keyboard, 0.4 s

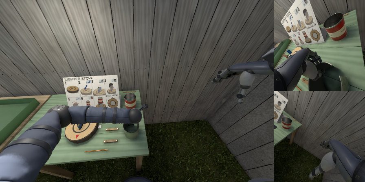R 347 229 273, 0 100 0, -9 0 100, 96, tips 15 -12 123, 21 106 124, 4 106 125, -13 107 122, -28 104 102. L -73 575 339, -1 100 -1, 69 0 -72, 23, tips 15 -27 124, 21 -66 125, 4 -64 125, -13 -64 122, -28 -66 109. Base. Camera 650, 0 65 76, 100 0 0

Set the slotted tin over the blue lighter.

L> x11 thumb 0 -2 0 index 0 5 0 middle 0 6 0 ring 0 6 0 little 0 7 0
